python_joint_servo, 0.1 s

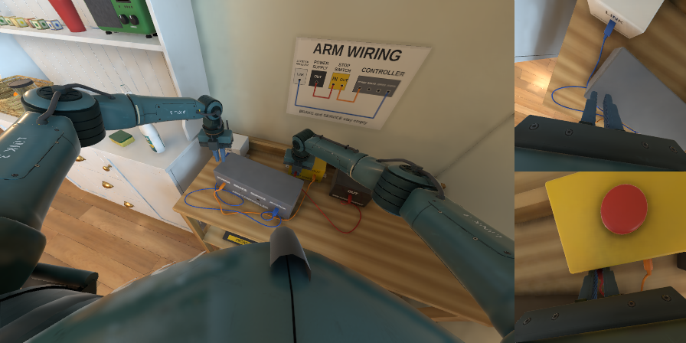R joints 67 6 -84 42 62 -67 52, 620 -90 53, 21 -4 -98, -20 -98 0, 12. L joints 89 30 -111 67 -82 71 39, 568 218 145, -1 0 -100, 5 -100 0, 13. Torso joints 486. Base. Camera 108 10 611, 66 9 -75, 13 -99 0
right.servo_j([1.162, 0.106, -1.466, 0.739, 1.074, -1.172, 0.914])
right.gripper.move(0.012)
left.servo_j([1.560, 0.526, -1.933, 1.177, -1.432, 1.235, 0.681])
left.gripper.move(0.013)
torso.move(0.486)
base.move(0.000, 0.000, 0.000)

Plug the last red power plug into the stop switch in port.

right.servo_j([1.162, 0.120, -1.463, 0.769, 1.077, -1.176, 0.917])
right.gripper.move(0.027)
left.servo_j([1.560, 0.526, -1.933, 1.178, -1.432, 1.235, 0.681])
left.gripper.move(0.040)
